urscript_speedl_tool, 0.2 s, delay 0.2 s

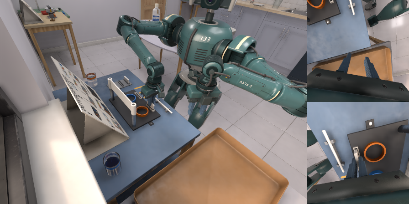R 22 544 597, -5 100 7, -80 1 -61, 7. L 205 437 438, -1 100 0, 99 1 13, 40. Base. Camera 599, 4 67 74, 100 -7 0

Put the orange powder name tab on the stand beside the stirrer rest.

speedl(in_tool([0.016, 0.000, 0.004, 0.00, 0.00, 0.00]), a=5) # right
rq_move(254) # right
speedl(in_tool([0.000, 0.000, 0.000, 0.00, 0.00, 0.00]), a=5) # left
rq_move(163) # left
set_base([0.000, 0.000, 0.00])
